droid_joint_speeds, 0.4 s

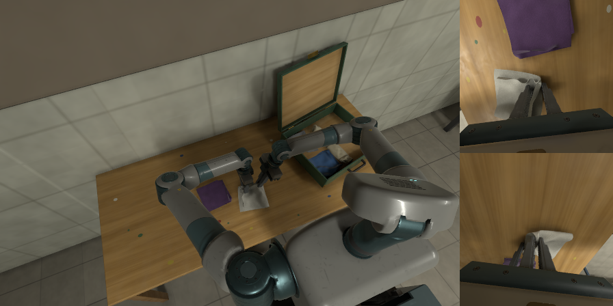R joints 65 29 -93 110 68 -64 -7, 490 -3 59, -3 34 -94, -100 1 3, 10. L joints 71 23 -102 98 75 -74 -12, 513 68 15, -11 0 -99, 99 -1 -11, 30. Torso joints 808. Base. Camera 34 281 1168, 52 -16 -84, -35 -94 -4

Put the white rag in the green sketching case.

[0.00, 0.00, 0.00, 0.00, 0.00, 0.00, 0.00, 0.94, -0.01, 0.00, 0.01, -0.02, 0.08, -0.02, -0.04, 0.89, 0.000, 0.000, 0.000, 0.000]
